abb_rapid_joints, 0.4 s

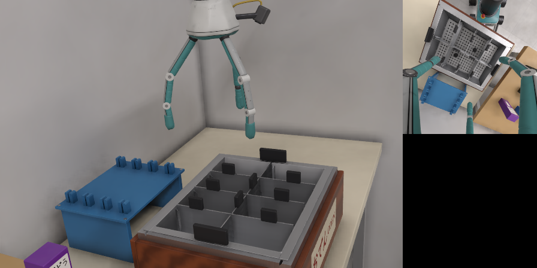R joints 61 48 -65 128 75 -103 11, 463 -167 1062, 0 0 -100, 46 89 0, 159, tips 0 -87 200, 74 43 200, -74 43 200. Torso joints 517. Base. Camera 456 583 1325, 5 -93 -36, -100 -2 -9
MoveAbsJ [60.6,48.3,-65.3,128.0,75.4,-103.1,10.9], vmax, fine, tool0;
g_MoveTo 159.4;
Set_thumb [0.0,-87.3,199.8];
Set_index [74.1,42.7,199.8];
Set_middle [-74.1,42.6,200.0];
Set_torso [517.0];
Set_base [0.0,0.0,0.0];

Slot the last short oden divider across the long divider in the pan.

g_MoveTo 174.9;
Set_thumb [0.0,-96.5,199.8];
Set_index [83.1,48.7,199.8];
Set_middle [-82.9,48.6,200.0];
Set_base [-0.1,0.1,0.0];
